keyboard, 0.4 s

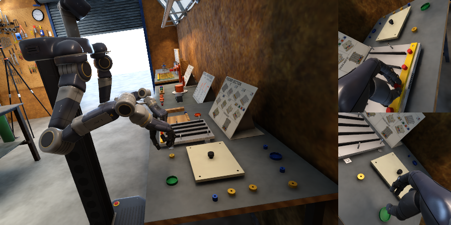R -75 376 692, 1 100 0, 92 -1 40, 27, tips 15 25 124, 24 68 125, 6 68 125, -10 41 66, -21 39 59. L -112 460 1069, 2 100 -3, -75 4 66, 5, tips 15 -35 124, 24 -53 125, 7 -56 125, -10 -43 56, -22 -41 51. Base. Camera 519, -5 33 94, 99 14 0

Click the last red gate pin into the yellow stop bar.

L> f4 s1 x5 thumb 1 -1 0
